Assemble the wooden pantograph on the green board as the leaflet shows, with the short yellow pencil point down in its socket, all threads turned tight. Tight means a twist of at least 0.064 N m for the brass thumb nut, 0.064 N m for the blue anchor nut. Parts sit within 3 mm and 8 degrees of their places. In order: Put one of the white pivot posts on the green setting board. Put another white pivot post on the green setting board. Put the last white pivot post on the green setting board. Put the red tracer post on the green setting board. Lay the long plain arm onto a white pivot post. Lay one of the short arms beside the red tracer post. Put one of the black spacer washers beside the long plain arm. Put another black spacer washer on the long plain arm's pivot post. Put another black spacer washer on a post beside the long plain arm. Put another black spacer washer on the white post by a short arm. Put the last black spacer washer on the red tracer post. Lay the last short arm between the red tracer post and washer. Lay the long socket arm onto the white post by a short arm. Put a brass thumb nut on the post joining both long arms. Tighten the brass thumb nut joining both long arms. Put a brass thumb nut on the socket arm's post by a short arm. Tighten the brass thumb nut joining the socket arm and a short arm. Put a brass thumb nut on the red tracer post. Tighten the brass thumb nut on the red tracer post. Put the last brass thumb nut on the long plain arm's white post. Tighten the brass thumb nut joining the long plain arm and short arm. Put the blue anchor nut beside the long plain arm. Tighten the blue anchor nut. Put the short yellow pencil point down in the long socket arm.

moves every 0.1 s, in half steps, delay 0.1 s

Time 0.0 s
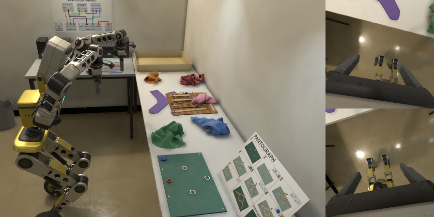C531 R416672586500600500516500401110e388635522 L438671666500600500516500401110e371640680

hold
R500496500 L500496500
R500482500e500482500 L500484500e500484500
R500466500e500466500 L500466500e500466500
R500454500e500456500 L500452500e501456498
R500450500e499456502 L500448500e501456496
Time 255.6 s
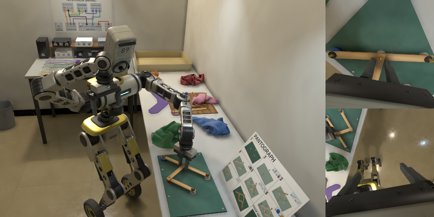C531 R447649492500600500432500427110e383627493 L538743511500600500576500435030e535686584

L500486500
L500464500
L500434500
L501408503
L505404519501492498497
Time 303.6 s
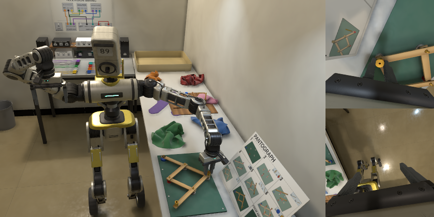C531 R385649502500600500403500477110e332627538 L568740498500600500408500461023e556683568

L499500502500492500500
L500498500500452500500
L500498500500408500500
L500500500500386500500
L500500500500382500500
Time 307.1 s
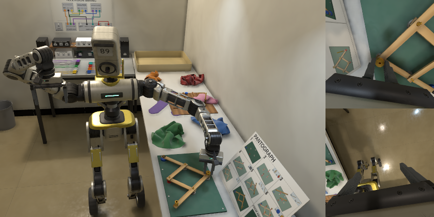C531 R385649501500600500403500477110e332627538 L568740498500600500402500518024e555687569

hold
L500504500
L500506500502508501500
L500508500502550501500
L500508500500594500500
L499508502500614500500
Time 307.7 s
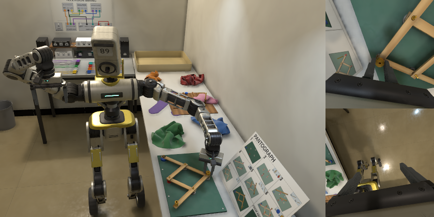C531 R385649502500600500403500477110e332627538 L568740497500600500414500550024e555686569

L499508502500620500500
L500508500500620500500
L500508500502620501500
L500506500502622501500
L499506502500622500500
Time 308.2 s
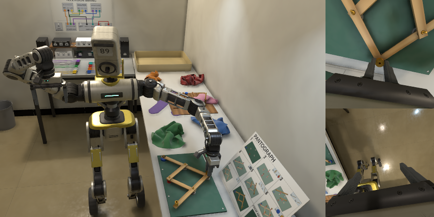C531 R385649502500600500403500477110e332627538 L568740498500600500493500600024e555686569

L499506502500620500500
L500508500500620500500
L500508500500620500500
L500506500500620500500
L499506502500622500500
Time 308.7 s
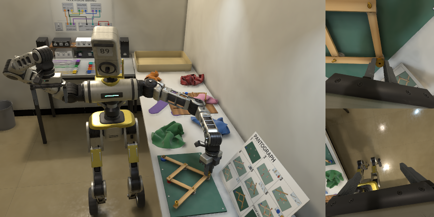C531 R385649502500600500403500477110e332627538 L568741498500600500586500552023e556685569

L500506500500622500500
L500506500500620500500
L500506500500620500500
L500506500500620500500
L500506500500620500500
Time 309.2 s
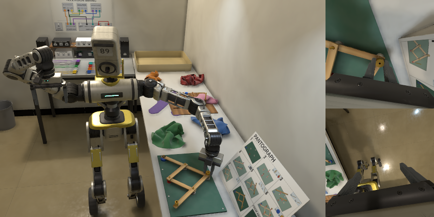C531 R385649502500600500403500477110e332627538 L568741498500600499585500447023e556685569

L500506500500620500500
L500506500500622500500e501492496
L500506500500622500500
L500506500500620500500
L502506501500620500500
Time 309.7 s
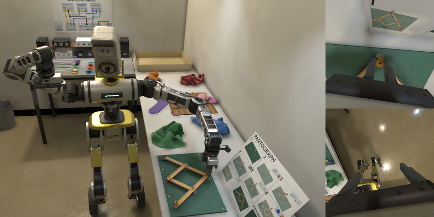C531 R385649502500600500403500477110e332627538 L568741498500600499492499400023e556683569

L502506501500620500500
L500506500501620498500
L500506500501612498500
L500506500502572501500
L502506501502528501500
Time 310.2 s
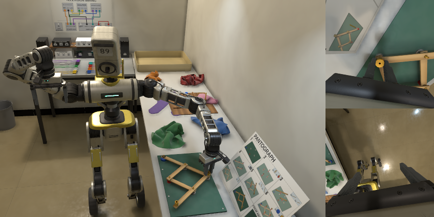C531 R385649502500600500403500477110e332627538 L568741498500600500410500456023e556683569

L499506502500506500500
hold
hold
L502502501502500501511
L502498501502492501500
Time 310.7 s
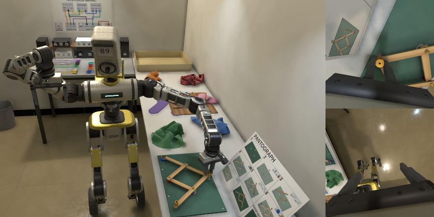C531 R385649502500600500403500477110e332627538 L568741498500600500408500461024e556683569

L500492500500452500500
L498488499500408500500
L500488500500386500500
L500490500500382500500
L500494500500380500500
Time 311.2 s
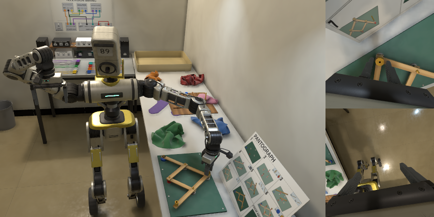C531 R385649501500600500403500477110e332627538 L568738498500600500462500408034e556683569

L500498500500380500500
L500500500500380500500
L500500500500382500480
L500500500500382500500
L500500500500382500500
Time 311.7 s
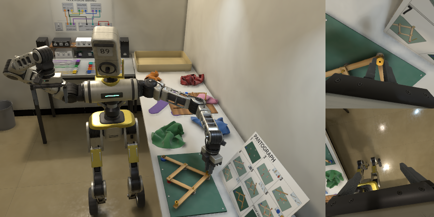C531 R385649502500600500403500477110e332627538 L568738498500600500565500424014e556683569

L500500500500380500500e501494503
L500500500500380500500
L500500500500382500500
L500502500500382500500
L500500500501380498500
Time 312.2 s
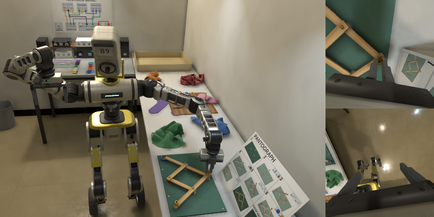C531 R385649502500600500403500477110e332627538 L568738498500600500599500511014e556683569

L500500500500380500500
L500500500500382500500
L500500500500382500500
L500500500500380500500
L500500500500380500500
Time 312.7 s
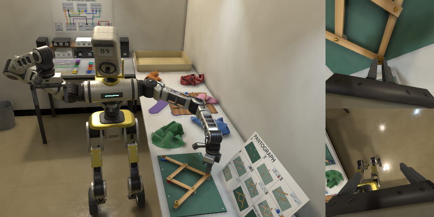C531 R385649501500600500403500477110e332627538 L568738498500600500535500594014e556684569

L500500500500382500500
L498500499500382500500
L498500499500382500500
L500500500500380500500
L500502500500380500500
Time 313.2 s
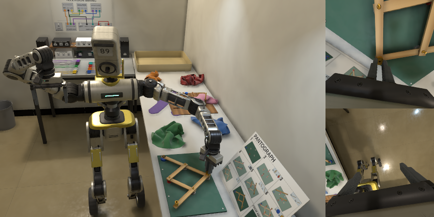C531 R385649501500600500403500477110e332627538 L568738498500600500425501566014e556685569

L500504500500390500500
L500506500500430500500
L500508500
L500514500500496500500
L500518500
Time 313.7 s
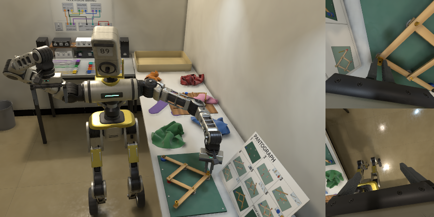C531 R385649502500600500403500477110e332627538 L568739498501600500402501519014e555686569

L502520501
hold
hold
L500522500502550501500
L500526500502598501500
L499528502502618501500
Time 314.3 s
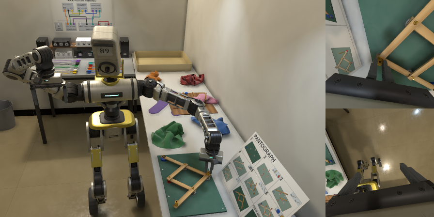C531 R384649502500600500403500477110e332627538 L568739498500600499405501531014e555686569

L501532503502622501500
L501536503502622501500
L501538503503622499500
L499538502503622499500
L499538502502622501500
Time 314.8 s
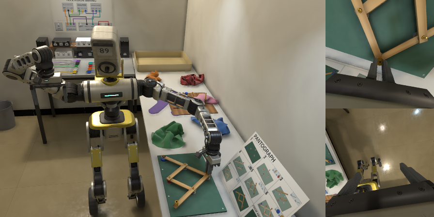C531 R384649502500600500403500477110e332627538 L568739497501600499482501598014e555686569

L499538502504622501500
L501538503504622501500
L501538503502622501500
L501538503502622501500e501500503
L501538503503622499500
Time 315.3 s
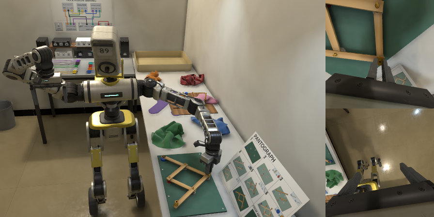C531 R384649502500600500403500477110e332627538 L568739497500600499579501561014e555685568

L500538504503622499500
L500538504502622501500
L501538503504622501500
L501538503504624500500
L501538503503624499500
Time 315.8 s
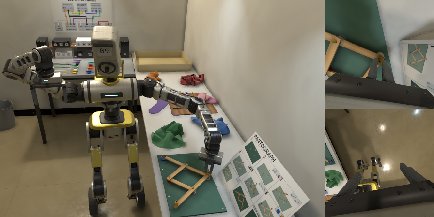C531 R384649502500600500403500477110e332627538 L568739497500600499591499458014e556684569

L500538504502622501500
L503538503504622501500
L503538503504624500500
L501538503503624499500
L501538503502622501500
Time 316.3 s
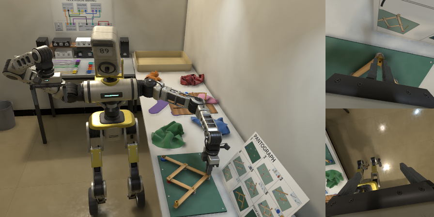C531 R384649502500600500403500477110e332627538 L568739497500600499503499400014e556683568

L501538503502622501500
L501538503502624501500
L501538503502616501500
L502538501502574501500
L502538501502530501500
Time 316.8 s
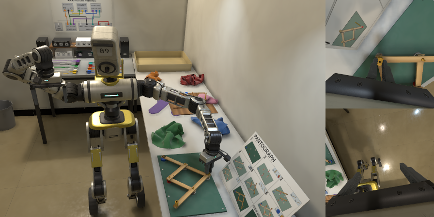C531 R384649502500600500403500477110e332627538 L568739498500600499414500449014e556683569

hold
hold
L501498503
L501458503
L499418502500502500500
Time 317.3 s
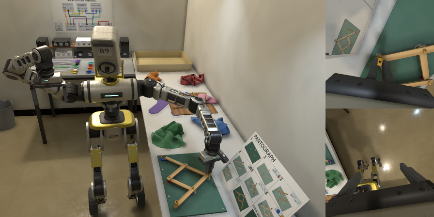C531 R385649502500600500403500477110e332627538 L568739498500600500408500461014e556683569

L494402510500498500520
L489422534500480500500
L482450557500460500500
L475476581502444501500
L471492592502438501500
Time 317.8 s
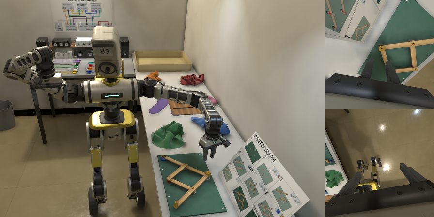C531 R385649501500600500403500477110e332627538 L566719504500600500415500448034e559676575

L469502597501436503500
L468502599501436503500
L467502597501436503500
L469502591501438503500
L476502572501452503500
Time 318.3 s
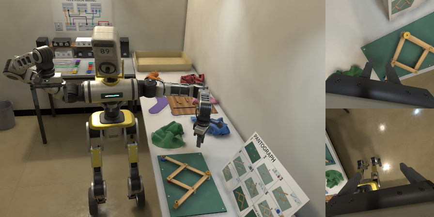C531 R385649502500600500403500477110e332627538 L557718532500600500462500407034e562674605

L483502549502466501500
L491502524502482501500
L496502509
hold
hold
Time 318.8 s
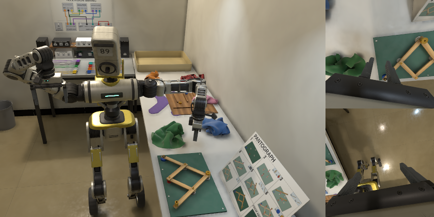C531 R385649501500600500403500477110e332627538 L554718541499600500483500401034e561672612

B500500501
B500500506
B500500516
B500500528
B500500539
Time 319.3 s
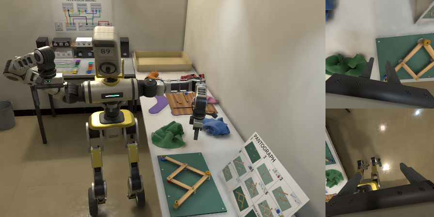C531 R388649500500600500403500474110e334627536 L555718545499600501486500401034e561672614

R503500499 L501500503 B500500549
B500500557
B500500565
B500500571
B500500576
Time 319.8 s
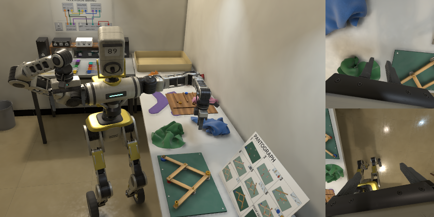C531 R409649493500600500411500455110e347627519 L564718571499600500506500400034e555672639

R502500501 B500500579
B500500580
B500500579
L499500502 B500500576
B500500572
